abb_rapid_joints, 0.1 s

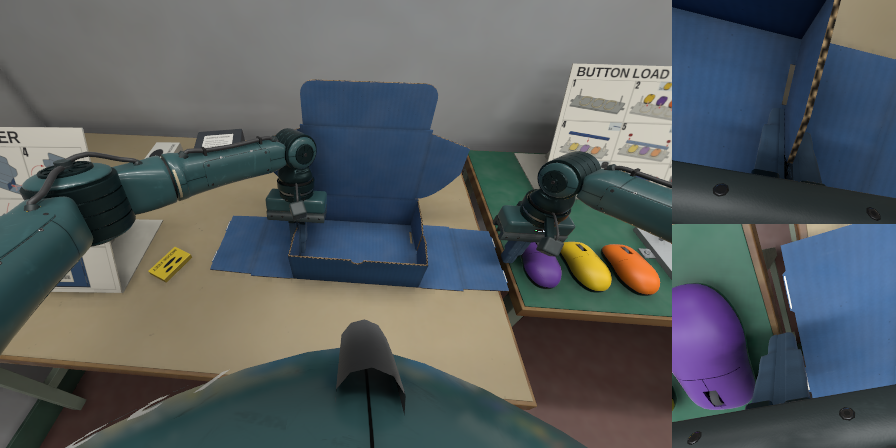R joints 66 53 -81 86 77 -80 33, 491 -318 19, 0 1 -100, 0 100 1, 0. L joints 72 21 -87 68 87 -91 46, 485 114 17, -27 0 -96, 1 100 0, 3. Torso joints 369. Base. Head 5 48. Camera 104 6 515, 67 5 -74, 8 -100 0
T_ROB_R: MoveAbsJ [66.3,52.7,-80.6,85.8,76.9,-79.6,33.0], vmax, fine, tool0;
T_ROB_R: g_MoveTo 0.0;
T_ROB_L: MoveAbsJ [71.7,20.7,-87.2,67.6,87.4,-91.1,46.5], vmax, fine, tool0;
T_ROB_L: g_MoveTo 2.7;
Set_torso [368.8];
Set_base [0.0,0.0,0.0];
Set_head [4.6,48.1];

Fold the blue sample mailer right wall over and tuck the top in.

T_ROB_R: MoveAbsJ [65.3,51.7,-80.8,84.0,76.3,-78.4,32.3], vmax, fine, tool0;
T_ROB_L: MoveAbsJ [70.3,19.3,-87.8,64.4,87.4,-90.3,44.7], vmax, fine, tool0;
T_ROB_L: g_MoveTo 4.0;
Set_torso [367.6];
Set_base [-0.1,0.1,0.0];
Set_head [4.5,48.1];
